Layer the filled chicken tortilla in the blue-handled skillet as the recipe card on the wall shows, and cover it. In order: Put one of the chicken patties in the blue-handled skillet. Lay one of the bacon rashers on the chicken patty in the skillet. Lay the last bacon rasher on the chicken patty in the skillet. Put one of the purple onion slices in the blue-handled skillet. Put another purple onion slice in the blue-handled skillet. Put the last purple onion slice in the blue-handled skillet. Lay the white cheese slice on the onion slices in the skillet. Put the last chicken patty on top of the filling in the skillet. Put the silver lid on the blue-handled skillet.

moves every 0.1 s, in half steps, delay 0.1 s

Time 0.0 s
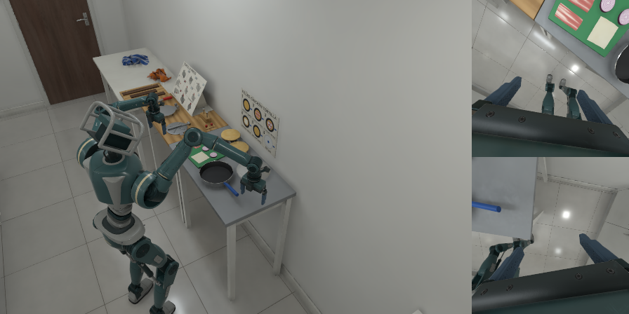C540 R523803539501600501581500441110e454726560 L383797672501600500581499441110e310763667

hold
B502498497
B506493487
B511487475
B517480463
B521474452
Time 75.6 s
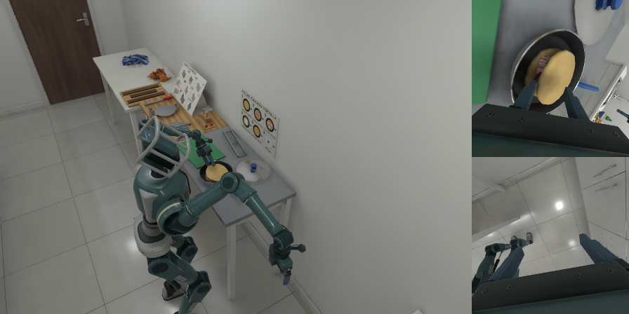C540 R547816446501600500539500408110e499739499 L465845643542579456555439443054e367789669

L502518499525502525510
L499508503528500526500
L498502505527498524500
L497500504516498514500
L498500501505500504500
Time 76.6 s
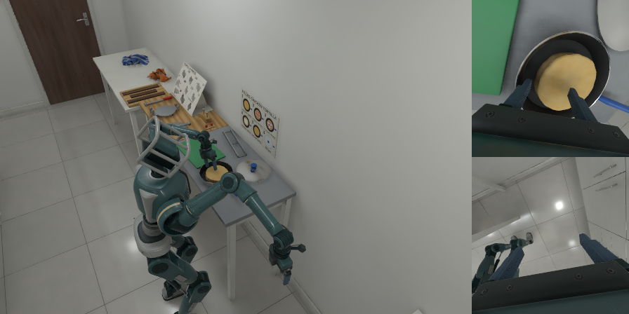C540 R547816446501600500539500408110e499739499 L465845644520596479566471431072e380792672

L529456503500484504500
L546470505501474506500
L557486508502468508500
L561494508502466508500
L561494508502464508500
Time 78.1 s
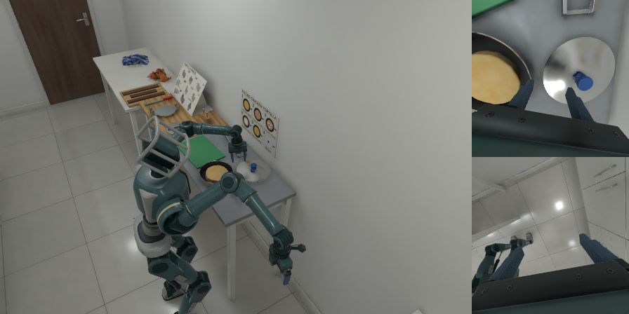C540 R547816446501600500539500408110e499739499 L510837648509600496599492512062e432789664

L560504506502464508500
L560506506502466508500
L560508506502466508500
L558506507501466506500
L548504504502474504500
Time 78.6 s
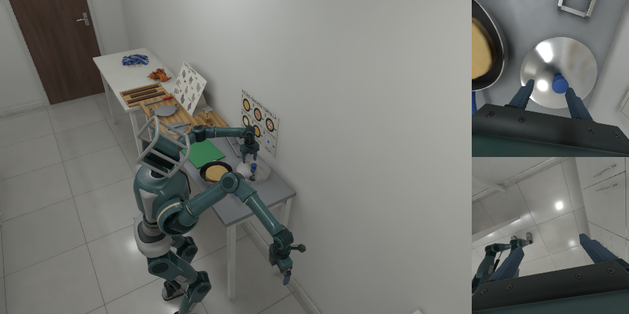C540 R547816446501600500539500408110e499739499 L525839650502600499591499541062e447789653

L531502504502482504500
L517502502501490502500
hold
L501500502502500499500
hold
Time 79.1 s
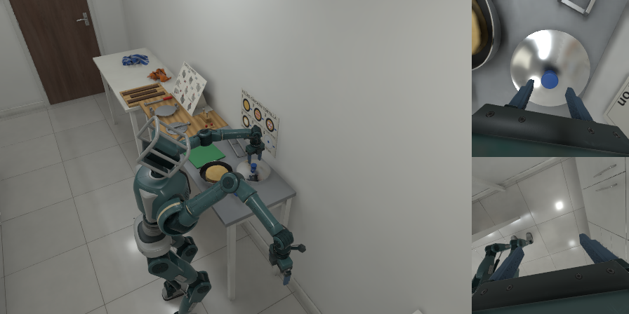C540 R547816446501600500539500408110e499739499 L531839650500600499586501552062e457788643

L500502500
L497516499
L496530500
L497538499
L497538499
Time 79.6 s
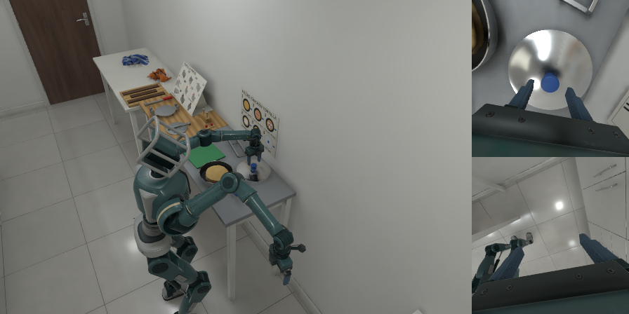C540 R547816446501600500539500408110e499739499 L531844650500600500586500552062e456791644

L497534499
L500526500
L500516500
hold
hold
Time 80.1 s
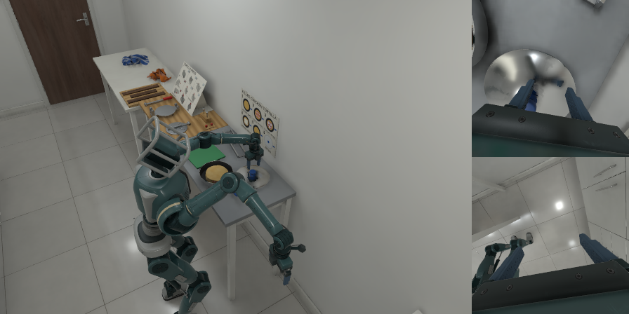C540 R547816446501600500539500408110e499739499 L530850650500600500586500552062e455794644

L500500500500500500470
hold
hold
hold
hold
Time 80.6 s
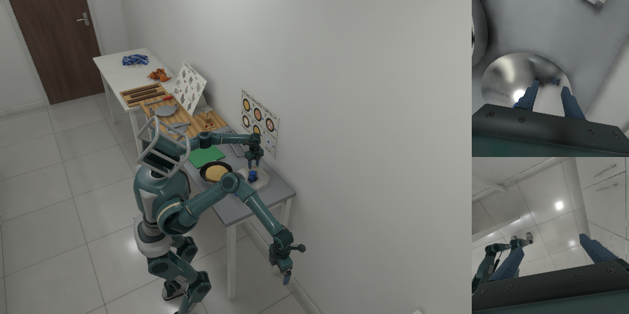C540 R547816446501600500539500408110e499739499 L530850650500600500586500552036e455794644

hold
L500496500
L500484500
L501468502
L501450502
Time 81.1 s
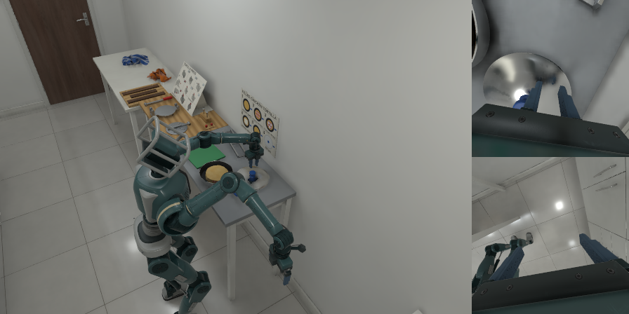C540 R547816446501600500539500408110e499739499 L530847650500600500586500552032e455792644

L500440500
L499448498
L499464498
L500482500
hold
